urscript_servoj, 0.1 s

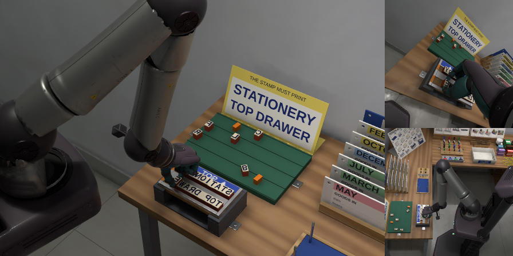R joints 24 55 13 137 -11 -44 -21, 384 -3 70, 0 -1 -100, 98 20 -1, 8, tips 16 30 125, 17 61 126, 7 45 63, -10 43 56, -22 42 51. Torso joints 817. Base. Camera -167 -778 1087, 46 59 -67, 77 -63 -3
servoj([0.4213, 0.9549, 0.2203, 2.3886, -0.1922, -0.7619, -0.3733])
rq_move(233)
set_thumb([0.016, 0.030, 0.125])
set_index([0.017, 0.061, 0.126])
set_middle([0.007, 0.045, 0.063])
set_ring([-0.010, 0.043, 0.056])
set_little([-0.022, 0.042, 0.051])
set_torso([0.817])
set_base([0.000, 0.000, 0.0000])

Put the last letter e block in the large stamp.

servoj([0.4239, 0.9780, 0.2139, 2.3776, -0.2004, -0.7725, -0.3770])
rq_move(255)
set_thumb([0.018, 0.048, 0.119])
set_index([0.019, 0.044, 0.120])
set_middle([0.007, 0.045, 0.062])
